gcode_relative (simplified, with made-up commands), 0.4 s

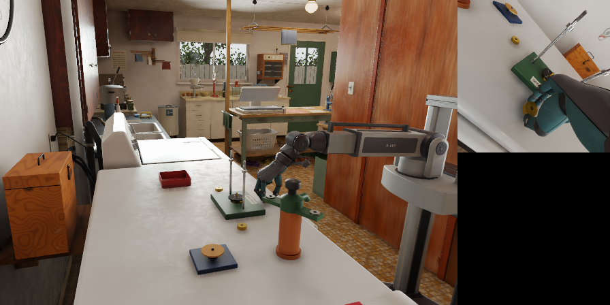R 704 93 960, 1 -8 -100, 98 21 -1, 24, tips 15 28 121, 24 66 123, 5 66 122, -8 28 65, -17 31 57. Base. Camera 1049 1163 1414, -18 -95 -25, -98 18 2

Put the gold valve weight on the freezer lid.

G91 G1 X-0.8 Y-0.1 Z-4.5 A0.0 B0.0 C0.0 S8.7
M100 (thumb) -1.2 -6.6 2.4
M100 (index) 1.0 4.3 0.9
M100 (middle) 0.1 3.4 1.7
